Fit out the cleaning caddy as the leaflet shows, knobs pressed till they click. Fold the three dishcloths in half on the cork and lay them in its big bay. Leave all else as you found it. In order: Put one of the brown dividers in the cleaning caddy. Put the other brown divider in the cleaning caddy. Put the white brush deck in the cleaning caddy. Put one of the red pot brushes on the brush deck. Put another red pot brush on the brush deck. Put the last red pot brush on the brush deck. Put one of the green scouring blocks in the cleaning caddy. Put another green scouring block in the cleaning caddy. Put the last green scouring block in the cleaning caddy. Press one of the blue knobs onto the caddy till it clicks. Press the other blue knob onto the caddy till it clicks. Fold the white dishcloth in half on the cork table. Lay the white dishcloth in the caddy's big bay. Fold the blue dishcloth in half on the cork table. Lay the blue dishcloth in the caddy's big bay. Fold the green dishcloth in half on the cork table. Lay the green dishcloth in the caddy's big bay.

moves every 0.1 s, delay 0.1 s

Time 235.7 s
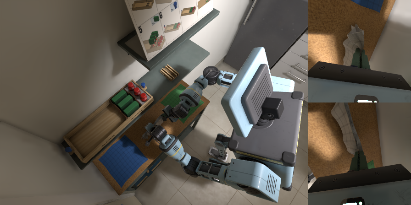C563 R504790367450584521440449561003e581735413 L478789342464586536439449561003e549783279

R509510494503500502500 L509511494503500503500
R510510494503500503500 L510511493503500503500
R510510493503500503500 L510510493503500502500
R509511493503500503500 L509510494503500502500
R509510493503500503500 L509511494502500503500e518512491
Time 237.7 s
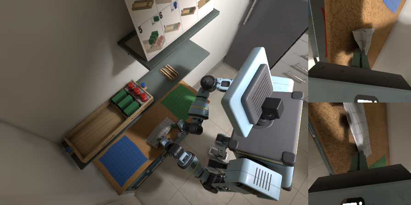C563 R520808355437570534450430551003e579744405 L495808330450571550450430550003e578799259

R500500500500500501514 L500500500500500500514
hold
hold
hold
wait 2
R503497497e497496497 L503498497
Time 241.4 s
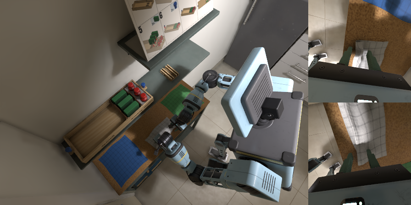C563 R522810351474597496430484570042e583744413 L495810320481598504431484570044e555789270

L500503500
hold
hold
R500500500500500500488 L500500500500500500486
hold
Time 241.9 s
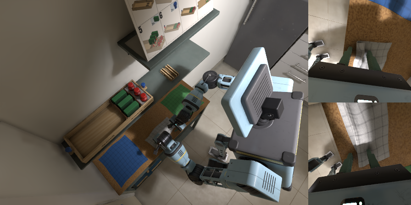C563 R522811351475597496430485570042e583744413 L495811320482598503431486571043e555789270

hold
hold
R500500500500500500488 L500500500500500500488
hold
R500500500500500500491 L500500500500500500491
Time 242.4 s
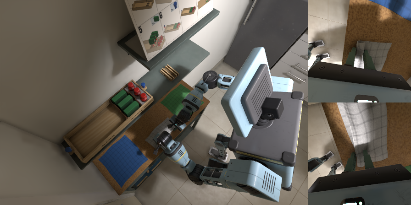C563 R522811351475597495430485570018e583744413 L495811320482598503431486571018e555789270

R500500500500500500491 L500500500500500500491
R500500500500500500495 L500501500500500500495
L500501500500500500495
hold
hold
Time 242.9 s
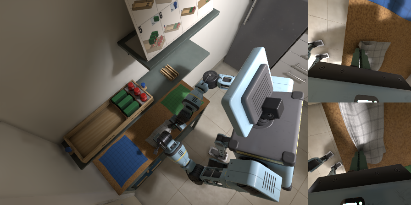C563 R522811351475597495430485570002e583744413 L495810321482598503431485571004e555789270

hold
L500504499500500499490
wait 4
R499501500
hold
hold
R498496500501500501500 L499499500501499500500
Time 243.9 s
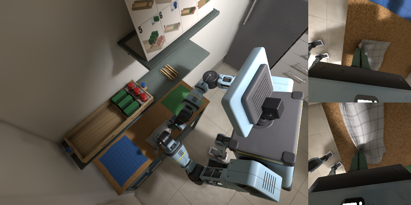C563 R522811351475597495430485570002e583744413 L495810321482598504431484571003e555789270

R498490500503500503500 L498494501502499502500
R498487500504500504500 L497490503503499503500
R498486500505500504500 L497488504504500504500
R498486500505500504500 L497487505504500504500e502500503
R498486501505500505500 L496487505504500504500e502500504
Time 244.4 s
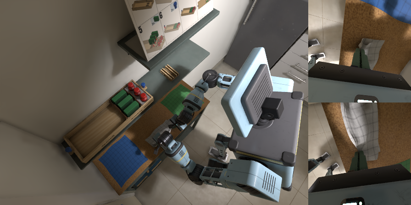C563 R521805351469595502431476569002e582740412 L493805323476597509431477569003e555789271

R496481504506500506500 L495481506506500505500
R493475506507500507500 L494475507508500507500
R492471506508501508500e495478500 L493472507508500508500
R493471507509500508500 L493471507508500509500
R493471507509500508500 L493471507509500509500
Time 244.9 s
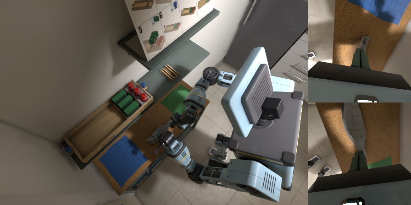C563 R518791354456589515436458564002e579731412 L490792326464591521436459565003e554788272

R493471507508500508500 L493471507509500508500
R493471507508500508500 L493471507508500508500
R493473506508500508500 L494473507508500508500
R496484504 L496484504
R498494501502500502500
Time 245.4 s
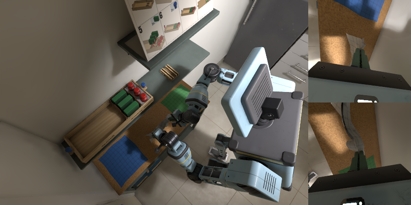C563 R514778358445580526443442558002e578723412 L487778330453582533442443558003e553787272

L499500501
hold
hold
hold
hold
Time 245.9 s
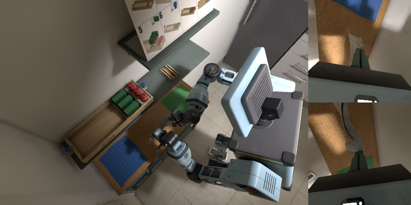C563 R514778358445579526443441557002e578723412 L487778330453582533442443558003e552787273

hold
hold
hold
hold
hold
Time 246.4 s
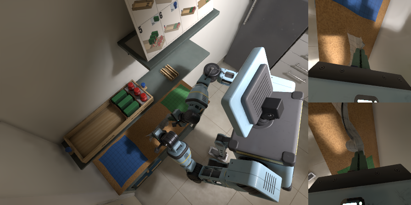C563 R514778358445579526443441557002e578723412 L487778330453582533442443558003e553787273

hold
hold
hold
hold
hold
R498477502504500504500 L498477502505500505500e499498506
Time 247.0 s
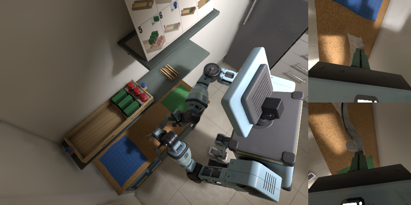C563 R514778358445579526443441557002e578723412 L487778330453582533442443558003e553787273

R497454505509500509500 L495453504510500510500e494493510
R497444505511500511500 L495442505512500512500e489489510
R496446505511501510500 L495444505511500511500e487488510
R495445505511501510500 L495445505511500511500e486487511
R496445505511500511500 L494444504511500512500e486486511
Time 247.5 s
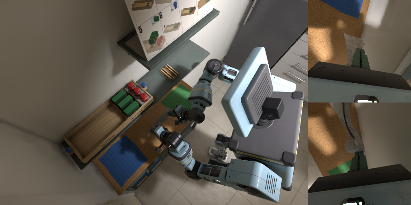C563 R512753360434564538454425547002e578707410 L485754332440566546453425547003e547782278

R497445505511500511500 L495443504512500512500e486484511
R496445505511500510500e507460492 L496444504511500511500e486482512
R497448503508500507500e510457491 L496448504508500508500e483477514
R498451502505500504500e511465494 L497452503505500504500e481472515
R498453503503500503500e510474497 L498454502503500503500e480469514
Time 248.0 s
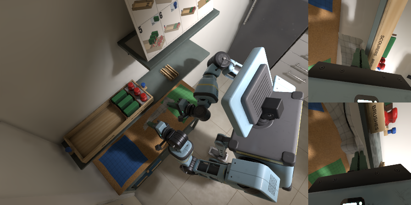C563 R511724362424545547467411532002e582687406 L482724334430545556468411532003e538770285

R498454503502501503500 L498454502503500503500e481467513
R498454502502500503500 L498454502503500503500e483466513
R498453502503500503500 L499453502503500503500
R499453502503500503500 L499453502503500503500
R499454502503500503500e507486496 L498454502503500503500
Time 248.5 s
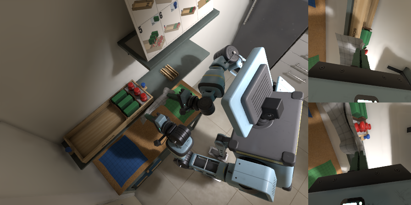C563 R509699364422539550472408528002e588676405 L481699335428538558473408527003e529751291

R498454502503500503500e506487495 L498454502503500503500
R498457502503500503500 L498457502503500502500
R499473501 L499473501
R500491500 L500490500501500501500
hold
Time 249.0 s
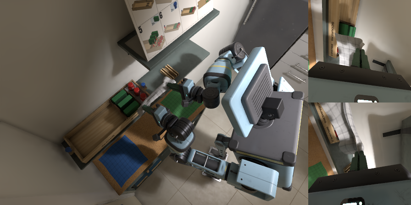C563 R509680364421534551476406524002e590671403 L480679336427534559476406524003e525737294

hold
hold
hold
hold
hold
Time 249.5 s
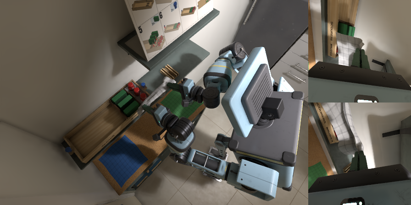C563 R509680364421533551476406524002e590671403 L480679336427533559476406523003e525738294

hold
hold
B501503500
B503508500
B504513500
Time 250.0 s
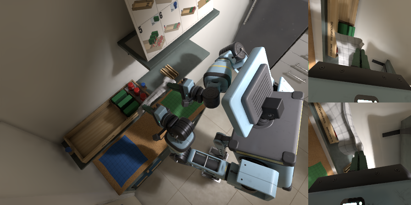C563 R509679364421533551476406524002e589671402 L480679336427533559476406524003e524738293

B506517500
L499500499500500500500 B507521500
B509524500
B510527500
R499500500 B511530500
